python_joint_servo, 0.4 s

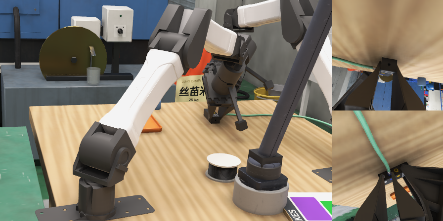R joints 5 48 59 82 57 -73, 474 -203 884, -17 54 -83, -94 16 30, 15. L joints 56 55 54 38 119 37, 436 -154 866, 66 -13 -74, 19 98 -1, 24. Camera -721 564 1300, 86 -42 -30, -42 -90 7
right.servo_j([0.093, 0.838, 1.024, 1.425, 0.989, -1.276])
right.gripper.move(0.015)
left.servo_j([0.978, 0.958, 0.948, 0.659, 2.069, 0.644])
left.gripper.move(0.024)

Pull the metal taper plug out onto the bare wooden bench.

right.servo_j([0.097, 0.838, 1.034, 1.412, 0.988, -1.272])
left.servo_j([0.978, 0.957, 0.951, 0.657, 2.069, 0.643])
left.gripper.move(0.014)
